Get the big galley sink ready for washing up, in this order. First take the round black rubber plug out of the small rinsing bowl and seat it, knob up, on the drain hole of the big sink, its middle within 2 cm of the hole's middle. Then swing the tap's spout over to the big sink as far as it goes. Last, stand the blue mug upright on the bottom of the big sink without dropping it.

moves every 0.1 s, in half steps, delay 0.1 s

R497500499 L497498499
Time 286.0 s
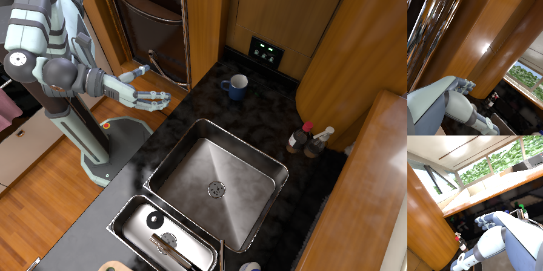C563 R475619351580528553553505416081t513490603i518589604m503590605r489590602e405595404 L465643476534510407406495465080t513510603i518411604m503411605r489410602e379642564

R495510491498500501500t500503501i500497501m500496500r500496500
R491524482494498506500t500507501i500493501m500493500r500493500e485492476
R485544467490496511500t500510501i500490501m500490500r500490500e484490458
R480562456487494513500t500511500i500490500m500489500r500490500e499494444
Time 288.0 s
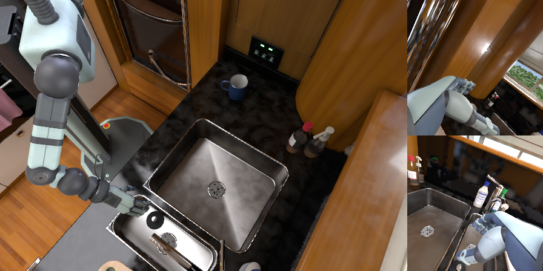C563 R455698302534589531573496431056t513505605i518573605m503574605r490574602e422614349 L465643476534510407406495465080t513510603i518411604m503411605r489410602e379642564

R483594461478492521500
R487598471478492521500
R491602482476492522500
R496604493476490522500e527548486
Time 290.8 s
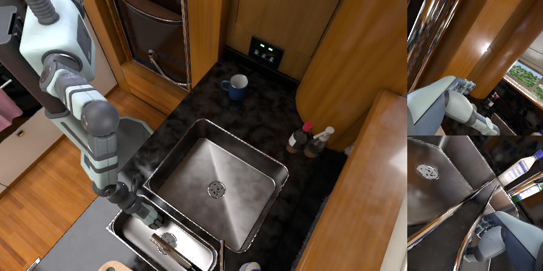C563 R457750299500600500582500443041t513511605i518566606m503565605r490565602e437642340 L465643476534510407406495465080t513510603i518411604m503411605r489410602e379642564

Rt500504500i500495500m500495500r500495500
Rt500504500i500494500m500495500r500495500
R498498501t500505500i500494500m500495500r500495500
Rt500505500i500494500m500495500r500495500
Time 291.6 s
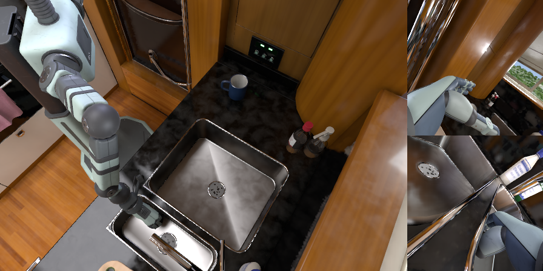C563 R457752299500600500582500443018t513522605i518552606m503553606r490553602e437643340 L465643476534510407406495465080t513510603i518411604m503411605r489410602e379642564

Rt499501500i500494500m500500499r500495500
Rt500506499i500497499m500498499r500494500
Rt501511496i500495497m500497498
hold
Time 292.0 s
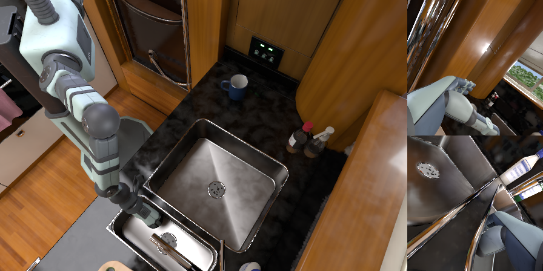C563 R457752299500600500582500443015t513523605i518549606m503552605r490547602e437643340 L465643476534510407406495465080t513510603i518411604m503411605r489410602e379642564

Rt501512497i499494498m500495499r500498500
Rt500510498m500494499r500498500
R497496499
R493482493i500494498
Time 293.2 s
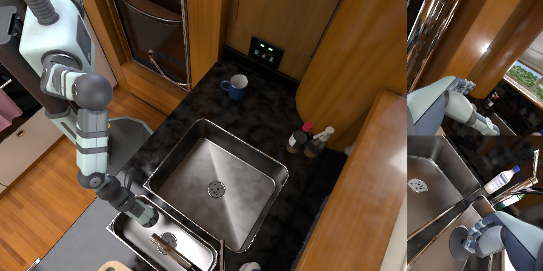C563 R458723296500600500582500443012t513525605i518548605m503551606r490543602e436626350 L465643476534510407406495465080t513510603i518411604m503411605r489410602e379642564

R565460568m501494497
R573478570t501511497i500493498m500495498
R579490569t501509498i500494498
R582502562
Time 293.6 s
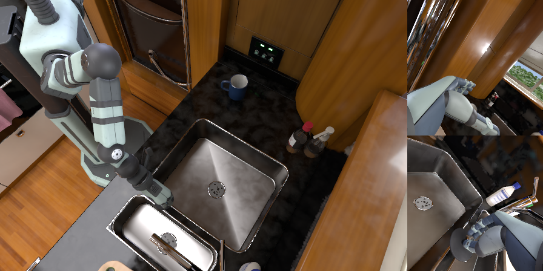C563 R473715310500600500582500443011t513526604i518548606m503551605r490543602e441619367 L465643476534510407406495465080t513510603i518411604m503411605r489410602e379642564

R585508556
R588510552
R588514552
R588522552
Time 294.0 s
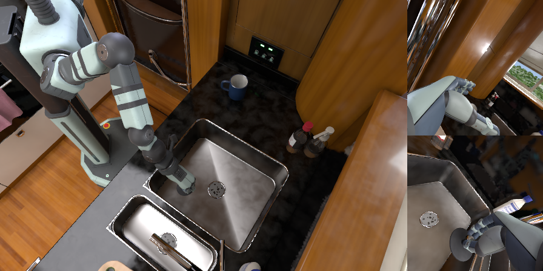C563 R492717322500600500582500443011t513525605i518548606m503551605r490543602e447622379 L465643476534510407406495465080t513510603i518411604m503411605r489410602e379642564

R583534548502500499500
R574552541
R564568531e538570512
R547584520
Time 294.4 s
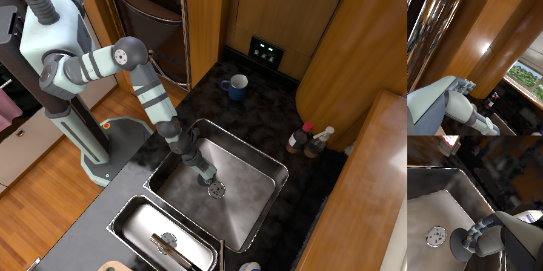C563 R509726331500600500582500443011t513525605i518548606m503550605r490543602e453631384 L465643476534510407406495465080t513510603i518411604m503411605r489410602e379642564

R532594511
R520600502t501512496
R515598498t501513496i499493497
R511588498m501495498
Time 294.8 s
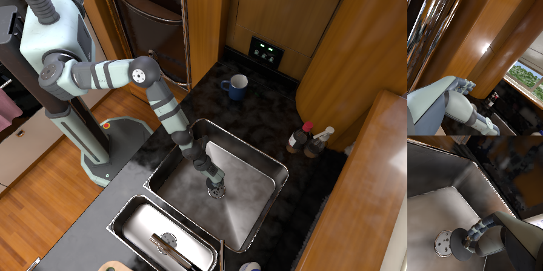C563 R516746334500600500582500443011t513526605i518548606m503550605r490543602e460647383 L465643476534510407406495465080t513510603i518411604m503411605r489410602e379642565

R509574499
R506552499t500511497i500494498
R502532499t500509497i500495498m500496498
R500512500
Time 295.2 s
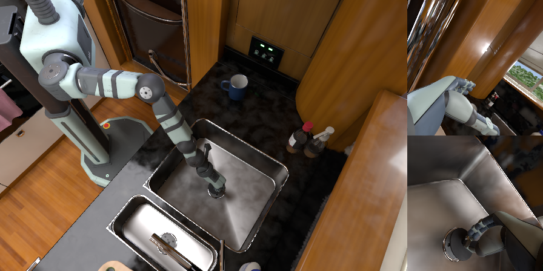C563 R518761333500600500582500443011t513526605i518548605m504551605r490543602e462662380 L465643476534510407406495465080t513510603i518411604m503411605r489410602e379642565

hold
R498498501
hold
hold
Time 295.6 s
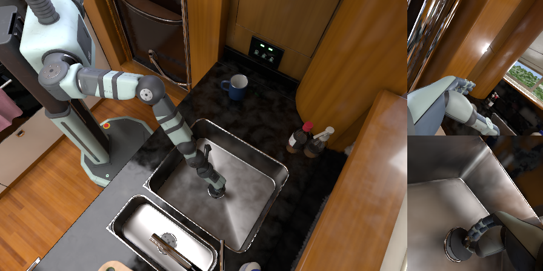C563 R518762333500600500582500443011t513526604i518548605m503550605r490543602e462664380 L465643476534510407406495465080t513510603i518411604m503411605r489410602e379642565

R501502497
R502506496
R501508497
R501508497
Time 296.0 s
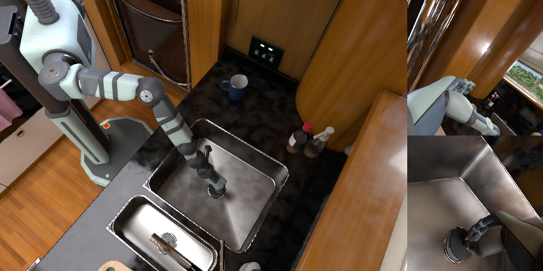C563 R519763333500600500582500443011t513526604i518548605m503550605r490543602e462665379 L465643476534510407406495465080t513510603i518411604m503411605r489410602e379642565

R501510497
R499510498
R498508501
R497510499
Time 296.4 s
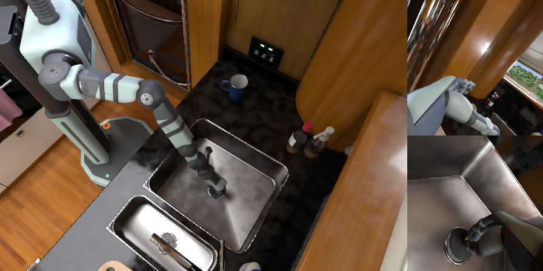C563 R519765332500600500582500443011t513526604i518548605m503550605r490543602e462667378 L465643476534510407406495465080t513510603i518411604m503411605r489410602e379642565

R497510499
R497496499
Rt501511497
Ri499494498
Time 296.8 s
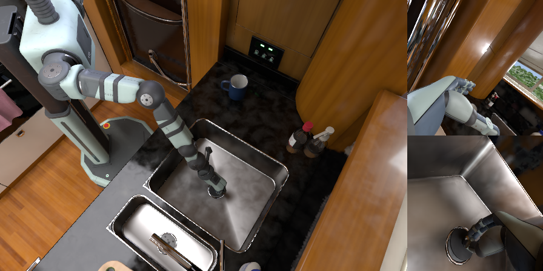C563 R519766332500600500582500443011t513526604i518548605m503551605r490543602e462668378 L465643476534510407406495465080t513510603i518411604m503411605r489410602e379642565

hold
hold
hold
R497498499t500507498i500496499m500497499
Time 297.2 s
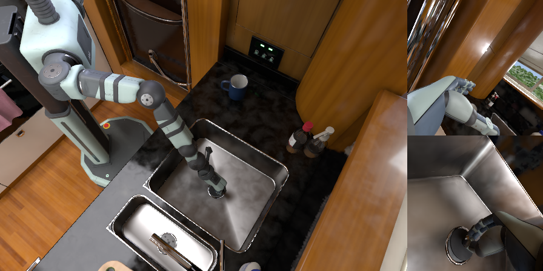C563 R520766332500600500582500443011t513526604i517548605m503550605r490543602e462668378 L465643476534510407406495465080t513510603i518411604m503411605r489410602e379642565

Rt500502500i500499500m500499500
Rt500499500i500501500m500501500
Rr500501500
Rt500499500i500501500m500501500r500502500
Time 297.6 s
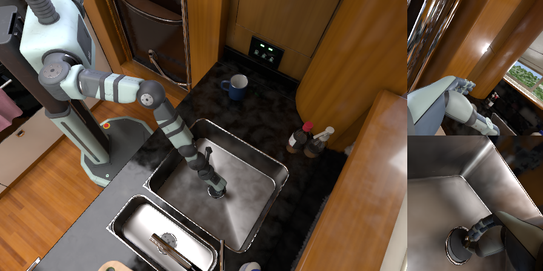C563 R520766332500600500582500443013t513525605i517549605m503551605r490543602e462668378 L465643476534510407406495465080t513510603i518411604m503411605r489410602e379642565

Ri500501500m500501500
Rt500497500i500504500m500503500r500504500
Rt500493500i500511500m500507500r500508500
Rt500490500i500513500m500510500r500514500
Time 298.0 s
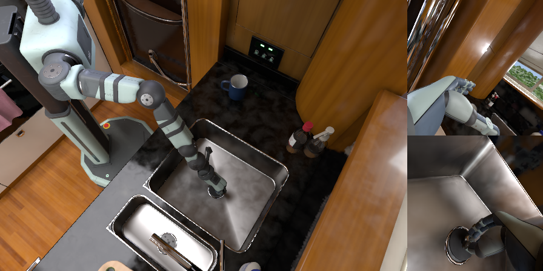C563 R519766332500600500582500443018t513523605i517552605m503554605r490546602e462668378 L465643476534510407406495465080t513510603i518411604m503411605r489410602e379642565

Rt500489500i500513500m500512500r500516500
Rt500489500i500511500m500512500r500517500
Rt500489500i500511500m500511500r500513500
Rt500489500i500511500m500511500r500514500
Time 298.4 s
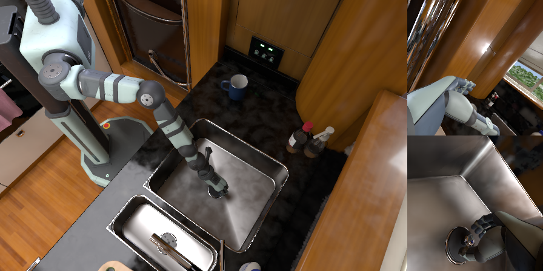C563 R519766332500600500582500443045t513510605i517568606m503568605r490565602e462668378 L465643476534510407406495465080t513510603i518411604m503411605r489410602e379642565

Rt500488500i500511500m500511500r500514500
Rt500488500i500511500m500511500r500513500
Rt500489499i500508500m500511500r500511499
Rt500493498i500509498m500510499r500508499
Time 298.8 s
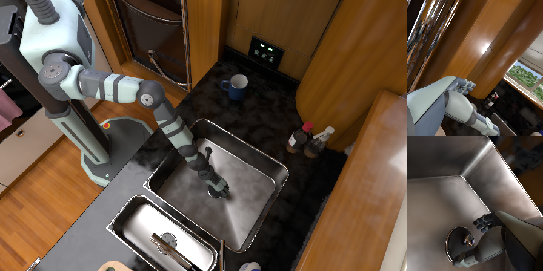C563 R519766332500600500582500443075t513495605i517582606m503582606r490582603e462668378 L465643476534510407406495465080t513510603i518411604m503411605r489410602e379642565

Rt500496499m500506500r500506500
Rr500504500
hold
hold
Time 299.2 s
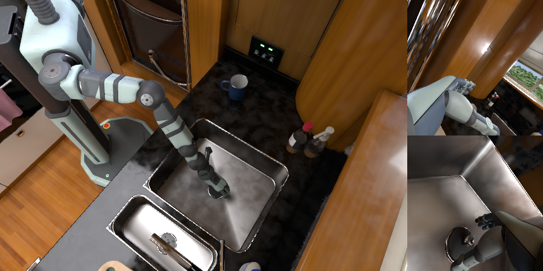C563 R519766332500600500582500443081t513489603i517589604m503589605r489590602e462668378 L465643476534510407406495465080t513510603i518411604m503411605r489410602e379642565

hold
hold
hold
hold
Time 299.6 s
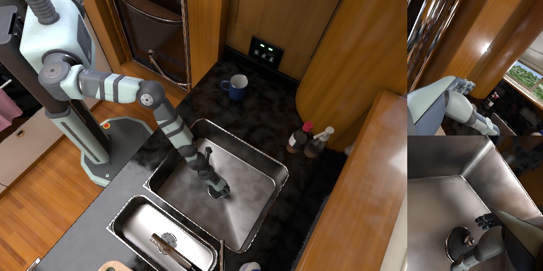C563 R519766332500600500582500443081t513489603i517589604m503589606r489590602e462668378 L465643476534510407406495465080t513510603i518411604m503411605r489410602e379642565

hold
R498494501
R498476501
R496454500
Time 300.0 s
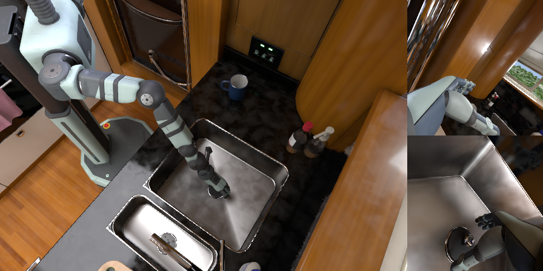C563 R519765332500600500582500443081t513489603i517589604m503589606r489590602e462667378 L465643476534510407406495465080t513510603i518411604m503411605r489410602e379642565

R487430498502504496500
R476416496505508490500
R459410490508514483500
R442410486513518478500
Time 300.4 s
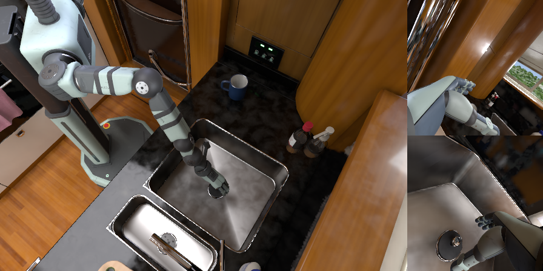C563 R516750332505600502580497440081t513489603i517589604m503589606r489590602e461655379 L465643476534510407406495465080t513510603i518411604m503411605r489410602e379642565

R434410484516520476500e470410490
R433412482516522476500e464414487
R434414480516522476500
R432418476516522476500
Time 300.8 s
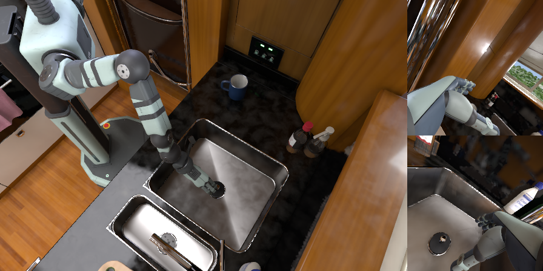C563 R504732329524597511569491428081t513489603i517589604m503589606r489590602e455635377 L465643476534510407406495465080t513510603i518411604m503411605r489410602e379642565

R429420468516522476500
R427424460516522476500
R427430453515520475500
R428436448515520475500
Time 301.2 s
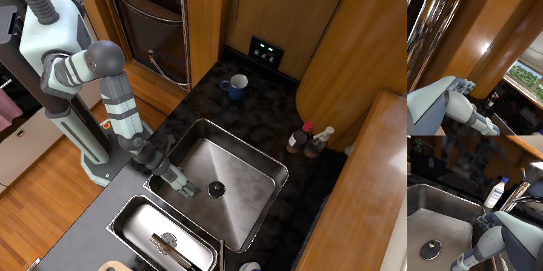C563 R489715322543589516554489417081t513489603i517589604m503589606r489590602e443620369 L465643476534510407406495465080t513510603i518411604m503411605r489410602e379642565

R427442442514522477500
R428446439514520477500
R426450437514520477500e451490457
R425452435514520477500e478504471
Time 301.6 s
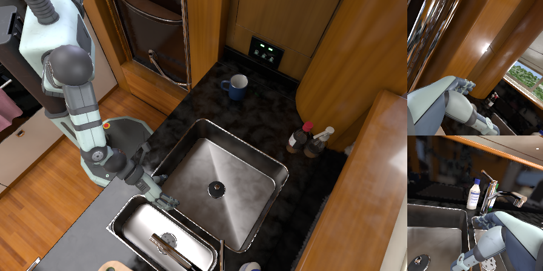C563 R475703310560578517539490409081t513489603i517590604m503589606r489590602e428612358 L465643476534510407406495465080t513510603i518411604m503411605r489410602e379642565

R427450434514520477500e487508475
R430448435513520476500e484510470
R430448435515520475500e486514469
R442450432514520477500e485514472
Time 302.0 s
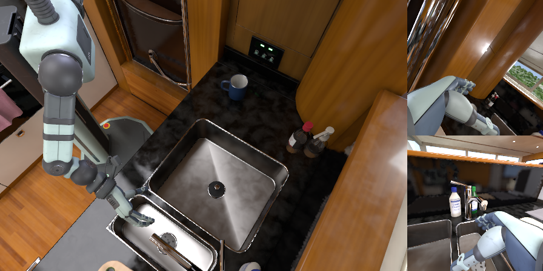C563 R461692296575565514524494403081t513489603i517590604m503589606r489590602e423613351 L465643476534510407406495465080t513510603i518411604m503411605r489410602e379642564

R482454429510516482500e491510482
R526460431508510486500e502508492
R553470444505506492500
R559482459
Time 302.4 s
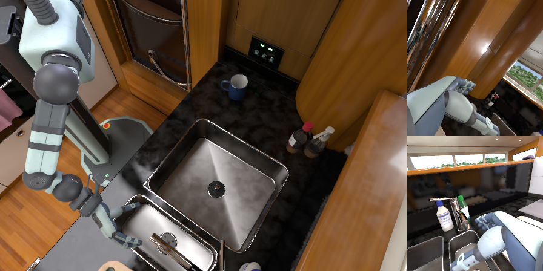C563 R460683281583554511514500401081t513489603i517590604m503589606r489590602e421616347 L465643476534510407406495465080t513510603i518411604m503411605r489410602e379642564

R546488476
R527492486
R510494494
hold
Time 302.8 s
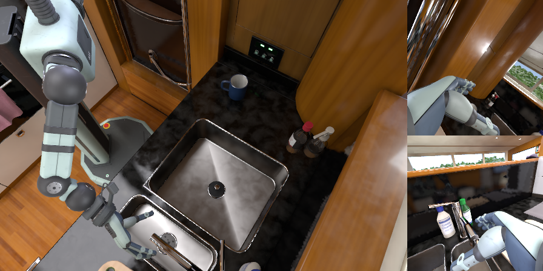C563 R469681276583554511513500401081t513489603i517590604m503589606r489590602e424618347 L466643476534510407406495465080t513510603i518411604m503411605r489410602e379642564

hold
hold
R507498515
R518498529498500501500
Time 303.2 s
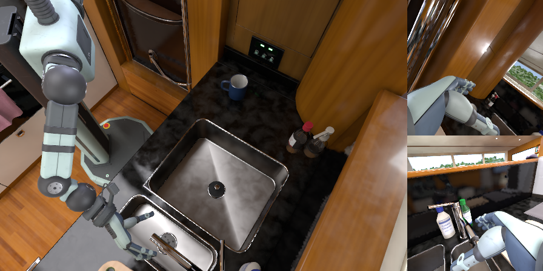C563 R469681276583554511513500401081t513489603i517590604m503589606r489590602e424618347 L465643476534510407406495465080t513510603i518411604m503411605r489410602e379642564

R532498544498506501500
R543498556500512500500
R553498564500516500500
R560500564500516500500
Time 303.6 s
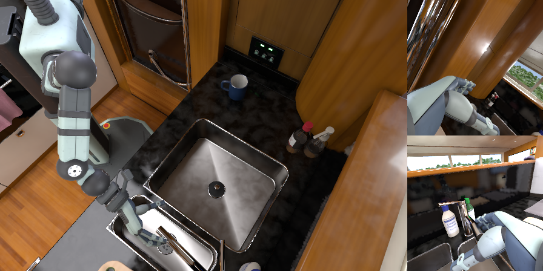C563 R477681285584554506507500400081t513489603i517590604m503590605r489590602e430615356 L465643476534510407406495465080t513510603i518411604m503411605r489410602e379642564

R564500559500516500500
R567500553500516500500m501499500e550512594
R572500545500516500500e547522589
R575500539500516500500e540528577
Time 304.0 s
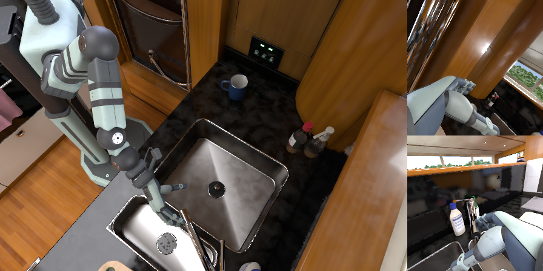C563 R491681296584555495495499400081t513489603i517590604m503591605r489590602e440615376 L465643476534510407406495465080t513510603i518411604m503411605r489410602e379642564

R573500531500516500500m500498500e533530562
R568498524502516499500
R556498515501512497500m500498500
R540500508499510498500
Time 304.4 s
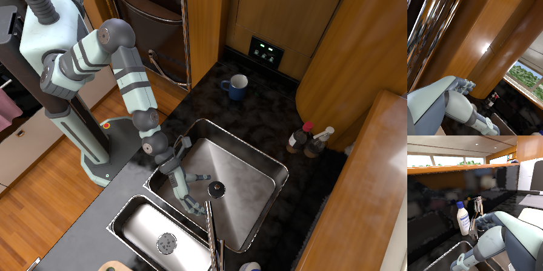C563 R506681302583555486483500401081t513489603i517590604m503590605r489590602e447620389 L465643476534510407406495465080t513510603i518411604m503411605r489410602e379642564

R531500505500506500500
R528498504500504500500
R522498501500504500500
R517498501500504500500
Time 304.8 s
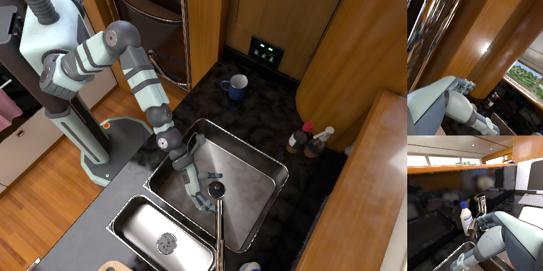C563 R513681303582554482479499402081t513489603i517590604m503589605r489590602e449624391 L465643476534510407406495465080t513510603i518411604m503411605r489410602e379642565

R510500501
R508500502
hold
Rm502497501
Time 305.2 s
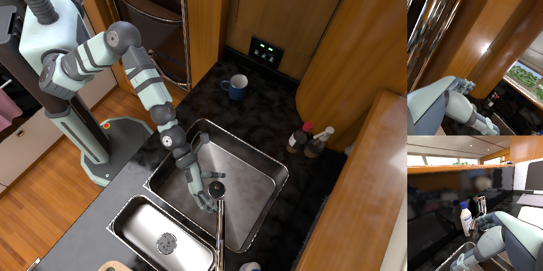C563 R514681303581555480476499403081t513489603i517590604m502591604r489590602e450625392 L465643476534510407406495465080t513510603i518411604m503411605r489410602e379642565

R500500500m503497502
R483500510500498500500m503496502
R462500526
R448500548498498501500m500499500e484482550
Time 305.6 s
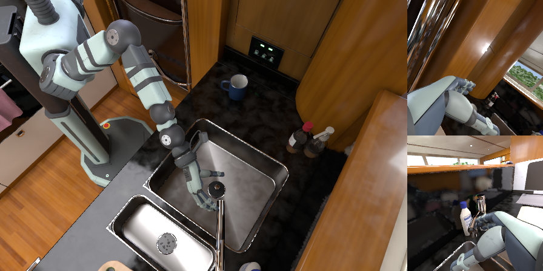C563 R513681305581555480477499403081t513489603i517590604m504588606r489590602e450624393 L466643476534510407406495465080t513510603i518411604m503411605r489410602e379642564

R448500569498494501500m499501499e480484564
R470504589500490500500m499502499e478490572
R492508603500486500500e475494571
R504510607501484502500e466484556
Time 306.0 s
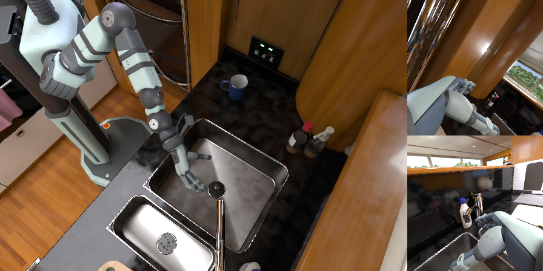C563 R505682320582555484482498402081t513489603i517590604m504589605r489590602e445621405 L465643476534510407406495465080t513510603i518411604m503411605r489410602e379642565

R504512607501486502500e459470537
R503510606501486502500e457466522
R505508607500484500500e460468515
R505510607500484500500e465474507
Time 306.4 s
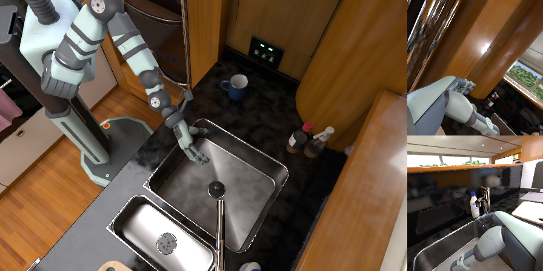C563 R506684343583556493492498400081t513489603i517590604m504589605r489590602e437615414 L465643476534510407406495465080t513510603i518411604m503411605r489410602e379641565

R506510609501484502500e470478504
R506510606503484501500e477482500
R506510606503486501500e485486495
R506512606501486502500e492490491
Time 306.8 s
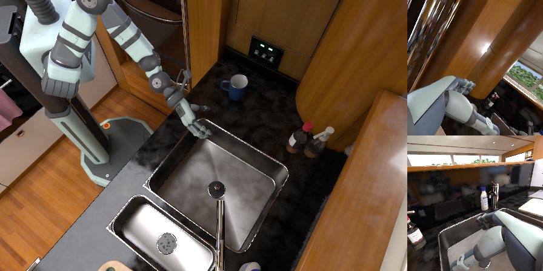C563 R508686367583556502504499400081t513489603i517590604m504589605r489590602e430610416 L465643476534510407406495465080t513510603i518411604m503411605r489410602e379642564

R506510606500484500500e500494488
R503510606500484500500e508500486
R506512606503484501500e517506485
R512518605503486501500e526518493
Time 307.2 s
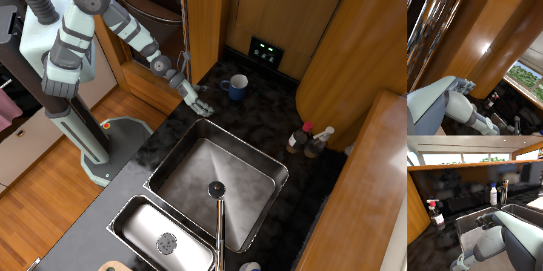C563 R509689390582557511514498401081t513489603i517590604m504589605r489590602e429609414 L465643476534510407406495465080t513510603i518411604m503411605r489410602e379642564

R518524602501486502500e531530512
R528536593500488500500e542544519
R538546585500488500500e548556525
R540550569500490500500e550560516
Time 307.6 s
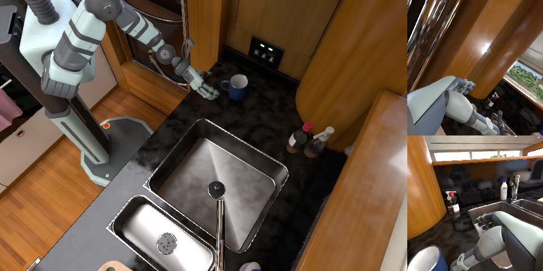C563 R514695411580557519523499403081t513489603i517590604m504589605r489590602e435614415 L465643477534510407406495465080t513510603i518411604m503411605r489410602e379642564

R538544554500492500500e541554513
R526532535e530544510
R515518521502498499500e519530505
R506508510502498499500e513516499
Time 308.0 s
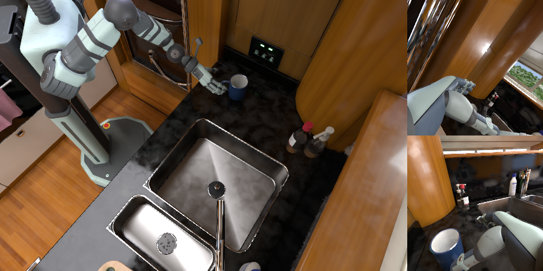C563 R522703422579558522528499404081t513489603i517590604m504589605r489590602e444625418 L466643476534510407406495465080t513510603i518411604m503411605r489410602e379642564

hold
hold
hold
hold
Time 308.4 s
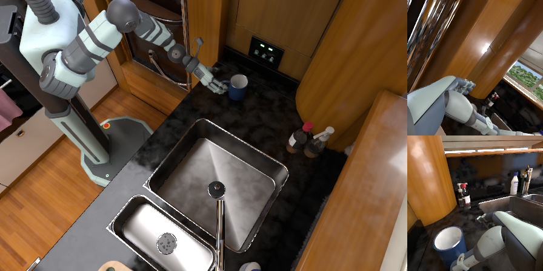C563 R522704424579557523529499404081t513489603i517590604m504589605r489590602e445627418 L465643476534510407406495465080t513510603i518411604m503411605r489410602e379641565

hold
R497498495
R498500492
R499500494
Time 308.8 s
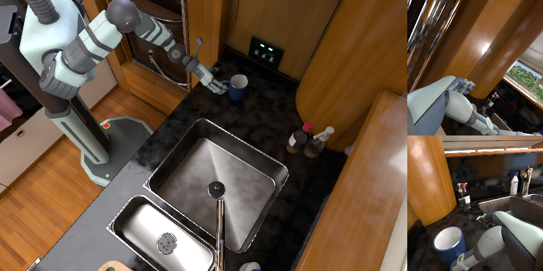C563 R522704423579557523529499404081t513489603i517590604m504589605r489590602e445627418 L465643477534510407406495465080t513510603i518411604m503411605r489410602e379641565

hold
hold
R507504500
R519512500
